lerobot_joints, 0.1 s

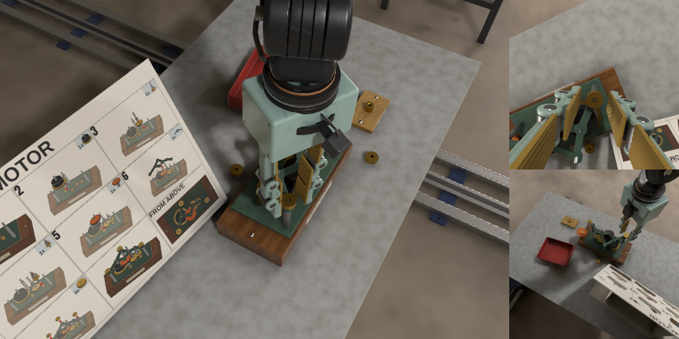R joints -24 53 73 0 54 -34, 897 393 144, 0 0 -100, 85 -52 0, 42. Torso joints 155. Camera 1309 573 834, -50 -30 -81, -51 86 0
{"j1.pos": -24.4, "j2.pos": 52.8, "j3.pos": 72.9, "j4.pos": 0.0, "j5.pos": 54.4, "j6.pos": -33.9, "grip.pos": 24, "t1.pos": 155.5}

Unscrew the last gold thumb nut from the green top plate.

{"j1.pos": -24.4, "j2.pos": 53.0, "j3.pos": 72.7, "j4.pos": 0.0, "j5.pos": 54.5, "j6.pos": -33.9, "grip.pos": 9, "t1.pos": 155.4}
